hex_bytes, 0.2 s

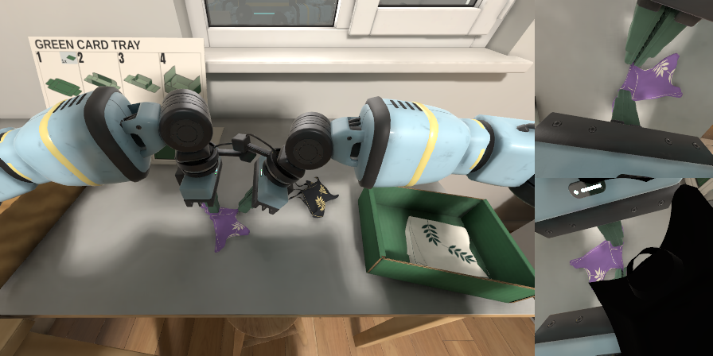R -49 357 266, -55 83 2, 0 -3 100, 2. L -117 360 265, 0 100 0, 1 0 -100, 0. Base. Head 0 46. Camera 1154, 0 71 70, 100 0 0

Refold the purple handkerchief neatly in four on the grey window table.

7ED8077ED8037F37FFFD8800800800800800800FFF800800800800800
